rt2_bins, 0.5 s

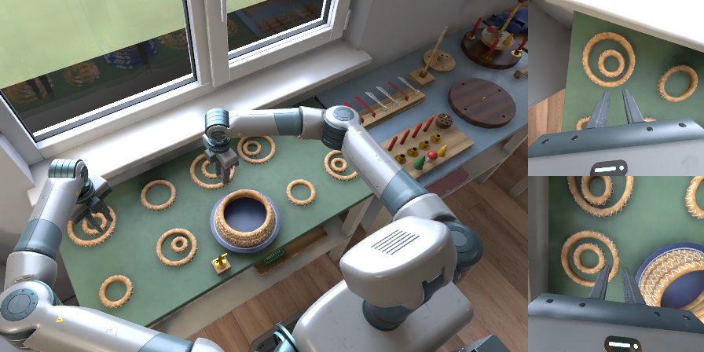R 678 -10 56, 0 0 -100, -100 -8 0, 29. L 695 378 87, -1 -1 -100, 40 -91 1, 30. Base. Camera 31 286 1131, 45 -32 -83, -53 -85 4

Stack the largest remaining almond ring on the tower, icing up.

0 128 128 128 128 128 128 198 149 186 106 130 129 132 195 128 128 128
